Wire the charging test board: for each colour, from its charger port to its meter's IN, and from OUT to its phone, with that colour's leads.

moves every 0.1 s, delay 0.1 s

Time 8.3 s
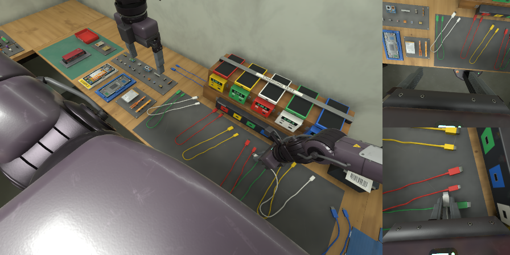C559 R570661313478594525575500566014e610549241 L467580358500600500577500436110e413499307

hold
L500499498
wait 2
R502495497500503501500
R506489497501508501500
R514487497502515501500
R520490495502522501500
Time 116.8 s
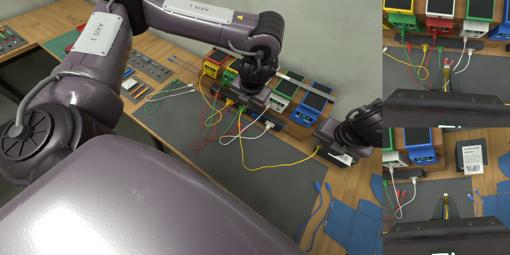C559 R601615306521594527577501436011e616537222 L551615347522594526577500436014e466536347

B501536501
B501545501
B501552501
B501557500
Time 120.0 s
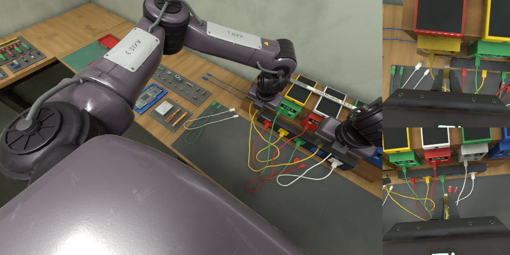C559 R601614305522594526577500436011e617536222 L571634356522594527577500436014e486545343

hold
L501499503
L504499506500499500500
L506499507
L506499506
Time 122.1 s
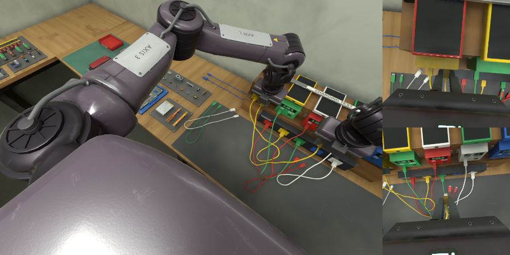C559 R602614306522594526577500436011e617536223 L578634364520595525577500436014e493547341

L498499499
R498498500 L498498499
R496497507 L494492496501500499500
R493496517 L487484493501501499500
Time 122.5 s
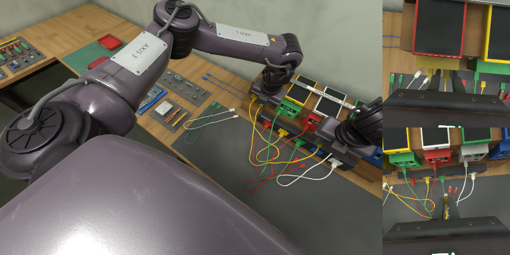C559 R601614306522594526577500436011e616536222 L576634363521594526577500437025e490546341

R489495534 L472478492500503500500e474487510
R485494550 L457476492500504500500e459483512
R484497559 L446480494500505499500
R485501560e465502552 L441485494500506500503
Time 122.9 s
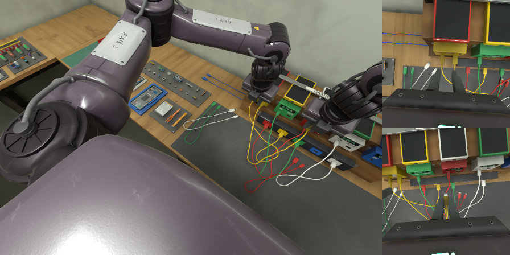C559 R596613324521594526577500436011e611535236 L563625360523594526574500433025e478541346

R490507555 L441485495500506500500
R495515544 L440489494500506500500
R501518526 L440491495500506500500
R504515512 L443490495500507500500
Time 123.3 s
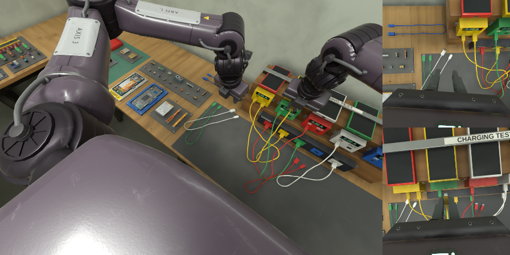C559 R593618345522594526577500436011e597538255 L537620357527593524568499426028e451539347

R504509503 L450491495500506500500
L459493496500505500500
L471496497500504501500
R501500498 L483498498
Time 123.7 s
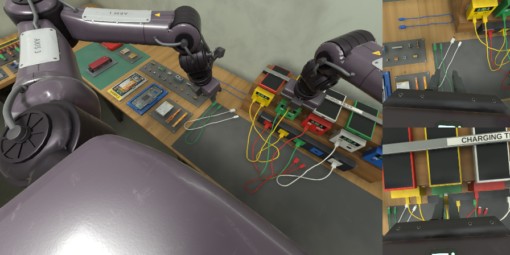C559 R595622348522594526577500436011e595541258 L517617357529593522561499421028e426542340

L493499499500501500500
L498499499
hold
hold
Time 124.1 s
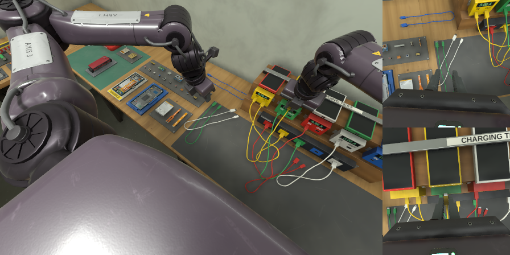C559 R595622348522594526577500436011e594541258 L514617357529593521560499420028e420543337

hold
hold
hold
R501499497 L501499498
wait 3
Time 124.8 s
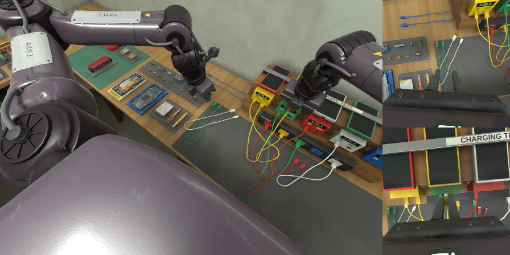C559 R595622347522594526577500436011e595541258 L514617357529593521560499420028e421543337

R501499500
R503498502 L500499499
R504499503
R505499503501500499500
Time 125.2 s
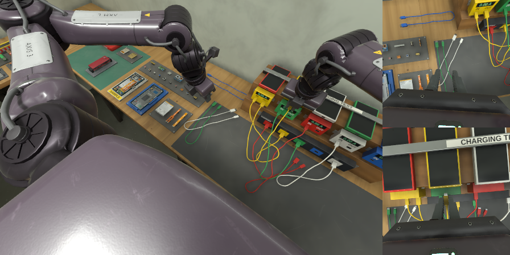C559 R596621348522594526577500436011e594541258 L514617357529593521560499420028e421543337

R504499503
R503499502
R503499501
R503499502
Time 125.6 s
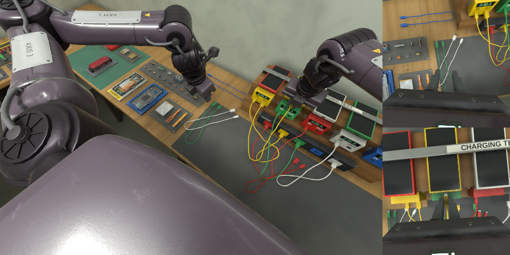C559 R597621350522594527577500436011e593542259 L514617357529593521560499420028e421543337

R504499502
R504499503
R506499505
R507499506
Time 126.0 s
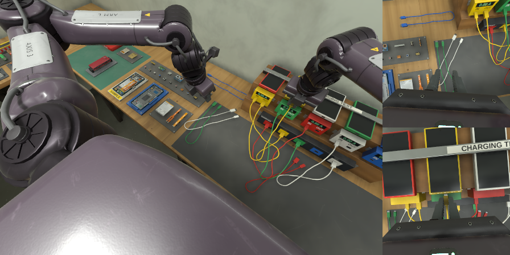C559 R598622352522594526577500436011e592542261 L514616357529593521560499420028e421543338

R508499507
R509499508502500499500
hold
hold
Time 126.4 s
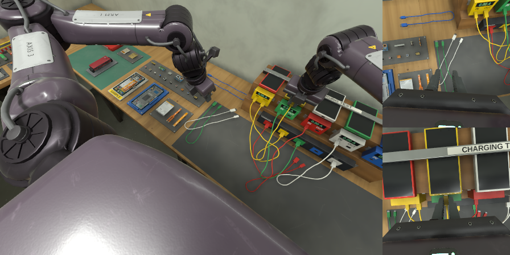C559 R600622353521595525577500436011e590543264 L515616357529593521560499420028e422543339

hold
hold
hold
hold
R503499502503500499511
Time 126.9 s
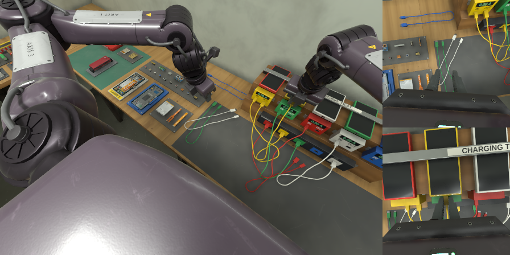C559 R600622353521595525577500436011e590543264 L515617357529593521560499420028e422543339

R501499498
R500499498
R500497497 L501498497501500500494
R498490490 L506497493
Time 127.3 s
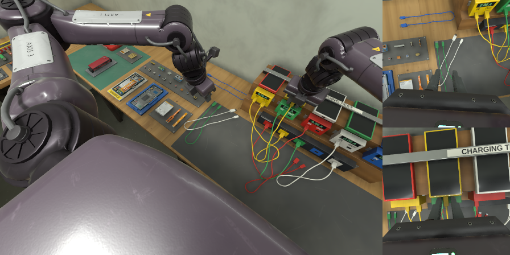C559 R599622352522594527577500436022e591542260 L514617357529593521560499420028e421543337

R500484481501501500500 L515495489501501500500
R511486466500504500500e524489477 L530492483501502500500e531489514
R522491452500506500500e532491465 L544489477501503499500e545486518
R530499444500507500500e535497458 L553488474502503498500e552487517
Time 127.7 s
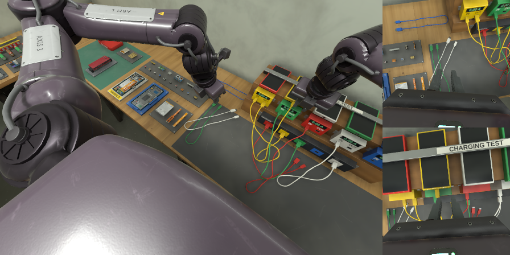C559 R602616341523594526575500433022e599539254 L524614352530593522558500419022e429540341

R533504443500507500504e532501455 L555487472502504498500e556487513
R533508444500507500500e527503454 L555488471501504498500e559487508
R532509445500507500500e523506453 L554490472501504498500
R532510446500507500500e519507452 L554493472501504497500
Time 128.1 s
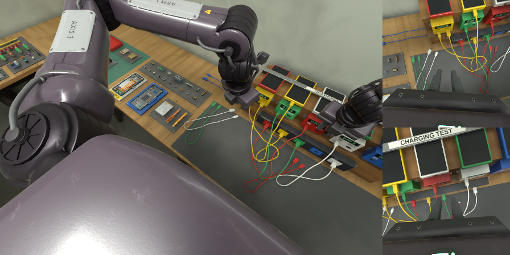C559 R615619318526593524567501426022e613538233 L547610340534592522554500416022e452534347

R532510447500508500500e514506455 L555497471502504497500
R529510452500507499500e509504460 L555502472502504497500
R525508460500506499500 L554507472501504498500
R517505473500504500500 L553512473501504498500
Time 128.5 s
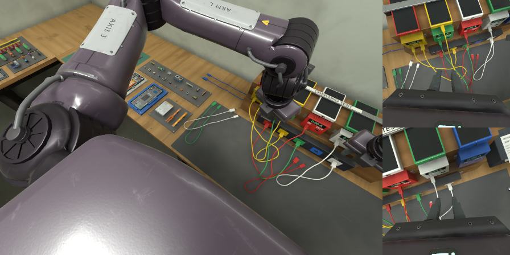C559 R629623296529593522559501419026e619540212 L572609328538590522549501413022e477532345

R509503484500502500500 L551518474501503497500e550511480
R503501492 L548526476501503497500e545514478
L544531478501504497500
L540537479501504498500
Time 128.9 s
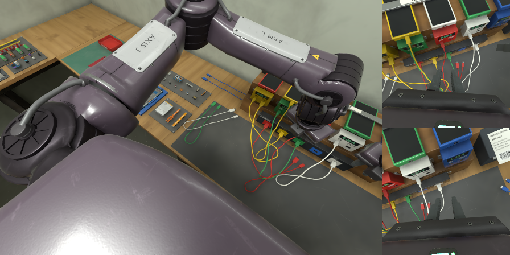C559 R633625290530593521556501417026e620542204 L594619317542588521544500410022e499537336

L537542482501503498500
L529542486501502498500
L520538490501502498500e519523480
L510529494
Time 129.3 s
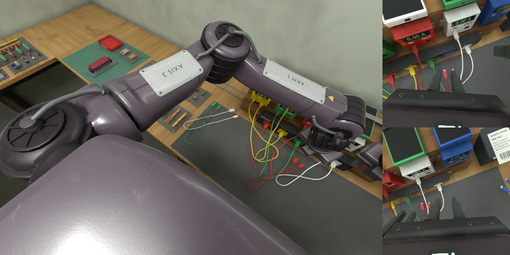C559 R632625290530593521556501417026e620541204 L610637309544587520541500409022e513549324

L503519498
L499510500
hold
hold
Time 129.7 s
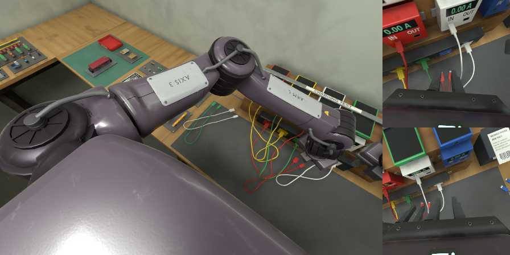C559 R632625290530593521557501418026e620541204 L612644308545587520540500408022e517554320

hold
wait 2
R498499501 L497499502
hold
R498499501
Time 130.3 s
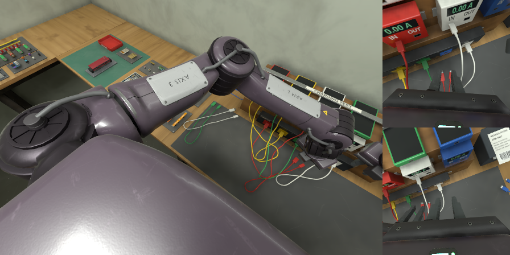C559 R632625290530593521557501417026e620541204 L612644308545587520540500408022e516554321

hold
L498499499
L498500499
L498505499500500499500
L499511499
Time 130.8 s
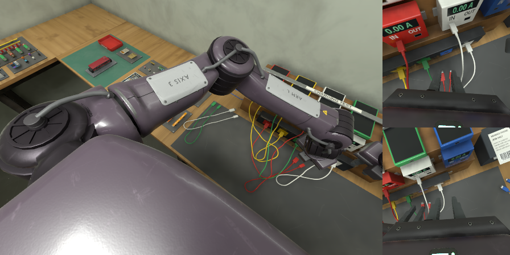C559 R632625290530593521557501417026e620541205 L612644308545587520540500408022e516554321

L499516500500501499500
L499519499
L498519499
L499515499
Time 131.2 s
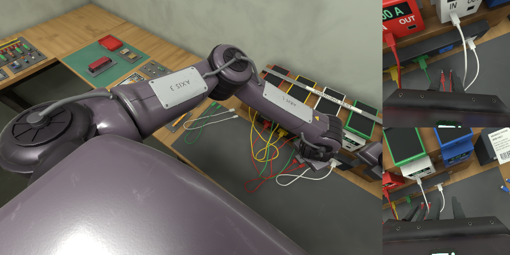C559 R632625290530593521557501417026e620541205 L612651308546586520539500408022e516559320

L499511500e503505494
L499507498
L503504496
L506502492
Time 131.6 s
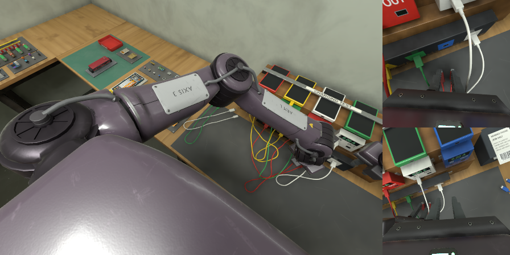C559 R632625290530593521557501418026e620541205 L612657308547586520539500408022e517561318

L506501491
L503501493
L501504496
L498506498
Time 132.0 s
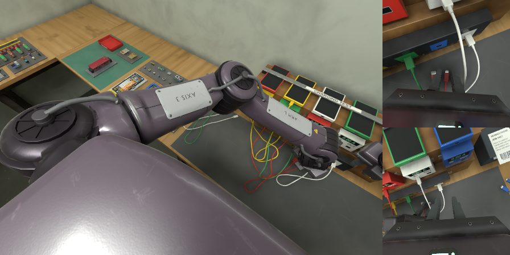C559 R632625290530593521556501417026e620541205 L615659305546586520539500408022e519563314

L493506498
L489503496
L491500497
hold
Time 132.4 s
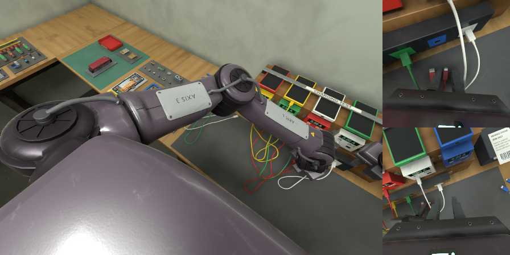C559 R632625290530593521557501418026e620541205 L613661303547586520539500408022e519565315

hold
L497500499500500501478
hold
hold
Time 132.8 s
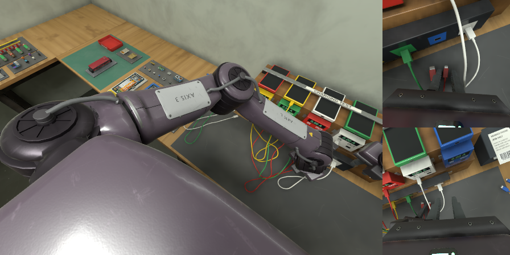C559 R632625290530593521557501418026e620541205 L613661303547586520539500408022e518565315

hold
hold
hold
hold
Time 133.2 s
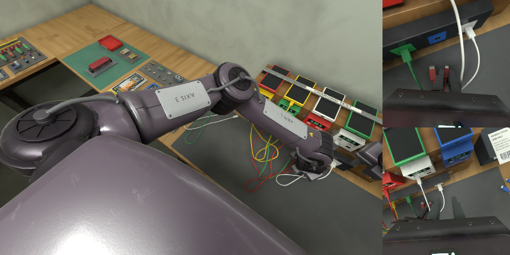C559 R632625290530593521556501417026e620541205 L612661303547586520539500408011e519565315

hold
L491493498
L483482495e493486514
L478465494e490475520
L475452494e486471523
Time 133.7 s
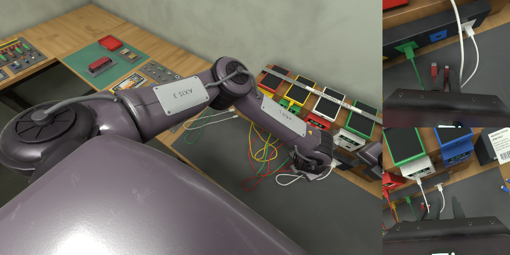C559 R632625290530593521557501418026e619541205 L609657302547586520539500408011e517562319

L475444496e485469520
L477440498e485468517
L478439499e485468514
R498499501 L479438501e482469513
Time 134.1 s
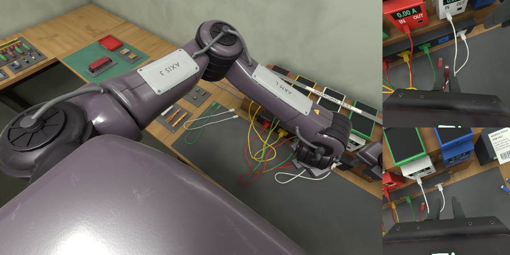C559 R632625290530593521556501417026e620542205 L599635300547586520539500408011e510548328

R492497504499499500500 L478439503e480470512
R484493511499497500500 L476440506e478468511
R471492520499495501500 L468449511500498500500e472473513
R460494529499493501500 L462462517500496500500e467474513
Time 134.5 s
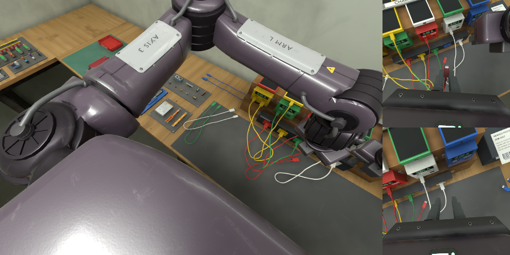C559 R629624293529593521558500419026e619541208 L589609302547586520539500408011e501534334

R457511531499495500500 L461495521499493501500e472485511
R461531528499498500500 L464529521499490501500e481505511
R473543520 L471549518500488500500e491521510
R485543511 L477552516500488500500e496532509
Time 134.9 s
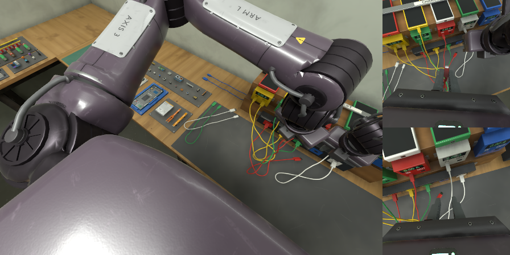C559 R613629305527594521564499423026e618542224 L575606310544586524548500412011e490529339

R493533504 L481547512500490501500
R496521500 L484539509500492501500
R498509499 L487527506500494500500
R498502499 L491515504500495500500
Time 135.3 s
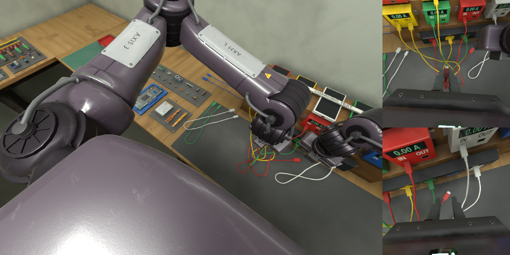C559 R609644308527594521564499423026e615550230 L566626316539587530561500421011e488540342

L495506502
L498502500
hold
hold
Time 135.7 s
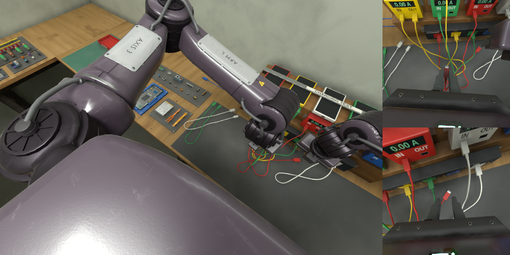C559 R609645308527594521564499423026e615550230 L564631317538587532564500423011e488543342

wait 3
L500499499
hold
hold
L499499499
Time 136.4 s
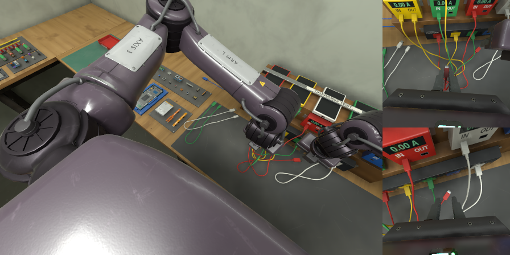C559 R609645308527594521564499423026e615550230 L564631317538587532564500423011e488543342

hold
R500500499500501500504
R500502500500504501500
R500505500500510502500
R500509500499515502500
R500513500498517502500
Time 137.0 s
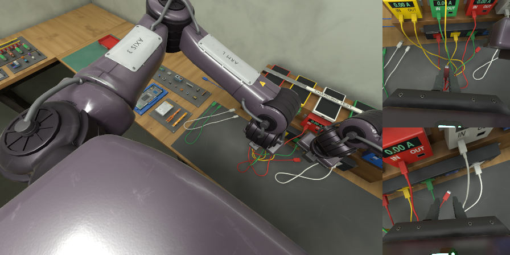C559 R609646309527594519558501418030e614551231 L564631317538587532564500423011e488543342

R500516501499519502500e491532510
R500518501499519502500e489550503
R501520498499516502500e487550500
R500518498500512501500e488535501
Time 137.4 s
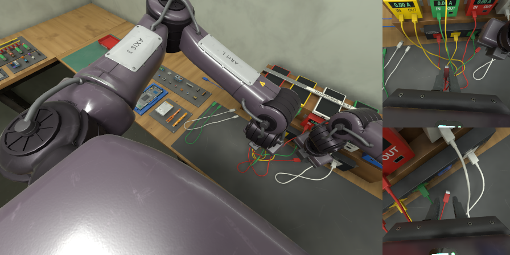C559 R610653309527596510533500406030e611565235 L564631317538587532564500423011e488543342

R500515498500507500500e491520503
R499511500e495508503
R499508500
R499505499500500500470
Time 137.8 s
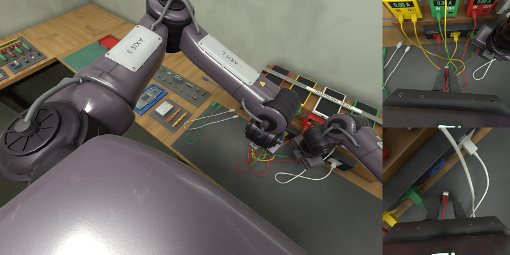C559 R610660309527596506522500402030e607575235 L564631317538587532564500423011e488543342

R499502499
hold
hold
hold
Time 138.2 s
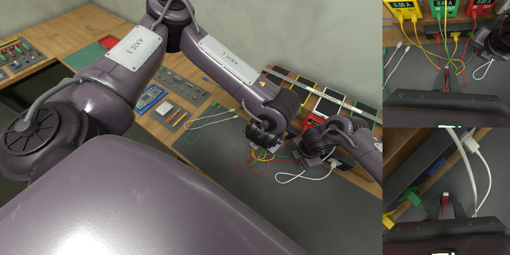C559 R610661309527596506521500402023e607575235 L564631317538587532564500423011e488543342

hold
hold
hold
R499490499 L499492501
R500479500500498500500 L498484503
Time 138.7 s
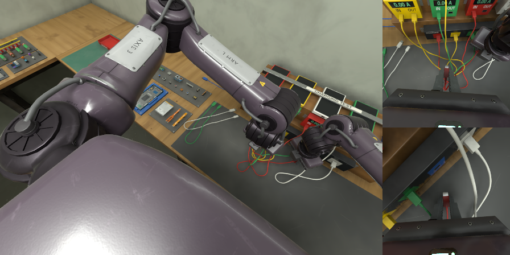C559 R610661309527596506522500402014e607575235 L564631317538587532564500423011e488543342

R500466502500491500500 L496471507
R500459504500483500500 L495460511e484478503
R500459506500476500500e512469495 L493454519e476476504
R501464508500471500500e512465495 L491458527500499500500e470481505
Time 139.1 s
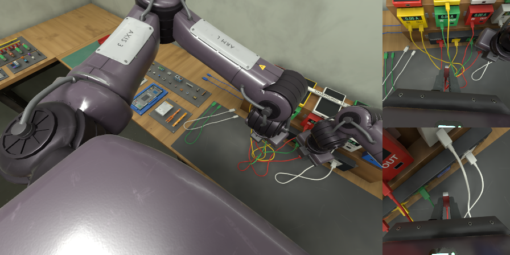C559 R610649310526596510535500406014e610570233 L563619320538587532564500423011e483537343

R502467511500469500500e509468494 L488477537500495499500e471492505
R503471513500470500500e505472498 L486497542501491499500
R508481518500481500500 L488511537501490500500
R512491522500492500500 L491516527501491500500
